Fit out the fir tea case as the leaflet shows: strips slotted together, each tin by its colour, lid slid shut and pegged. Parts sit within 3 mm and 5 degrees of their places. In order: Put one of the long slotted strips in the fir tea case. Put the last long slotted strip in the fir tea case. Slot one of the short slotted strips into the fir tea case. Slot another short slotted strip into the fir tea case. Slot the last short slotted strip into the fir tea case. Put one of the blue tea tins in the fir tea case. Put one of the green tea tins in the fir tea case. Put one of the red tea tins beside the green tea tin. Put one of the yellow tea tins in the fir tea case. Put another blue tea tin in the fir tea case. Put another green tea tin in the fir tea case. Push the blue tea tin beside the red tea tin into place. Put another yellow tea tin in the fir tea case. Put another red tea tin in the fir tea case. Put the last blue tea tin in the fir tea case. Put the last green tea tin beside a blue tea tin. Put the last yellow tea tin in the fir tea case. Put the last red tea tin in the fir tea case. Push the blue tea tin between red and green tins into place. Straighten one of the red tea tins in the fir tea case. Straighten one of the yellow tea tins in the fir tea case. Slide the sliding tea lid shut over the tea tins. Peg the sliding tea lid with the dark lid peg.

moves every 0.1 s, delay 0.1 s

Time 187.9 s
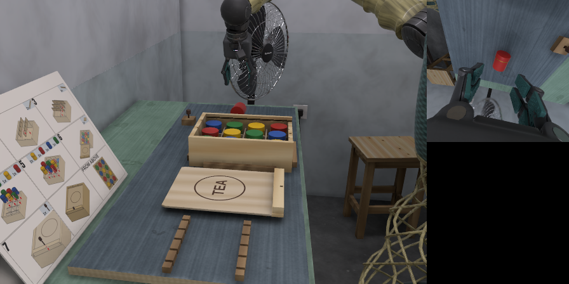C522 R520577575509592537402501521066e587486645

R496527492514502497500e460489463
R497531494512502498500e464496467
R498526496507501499500
R499518498503500500500
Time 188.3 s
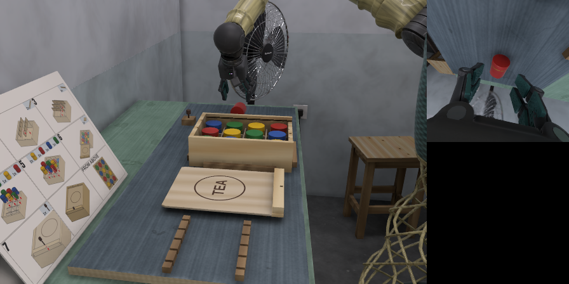C522 R519589572514582555403501524066e570481629

R500510500
R501506500
R500503499
hold
